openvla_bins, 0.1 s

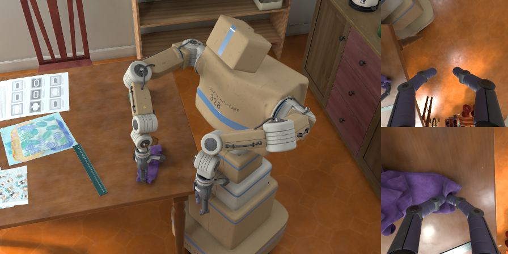R -189 204 1858, -2 69 72, -12 71 -69, 0, tips 0 -6 146, 0 11 146. L 35 280 1581, -8 72 69, 24 69 -68, 30, tips 0 24 146, 0 -23 147. Base. Camera 2265, 1 -70 -72

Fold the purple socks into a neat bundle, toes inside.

128 121 124 128 128 128 1 128 128 128 128 128 128 128 128 128 128 128 128 62 128 128 128 128 128 128 128 128 128
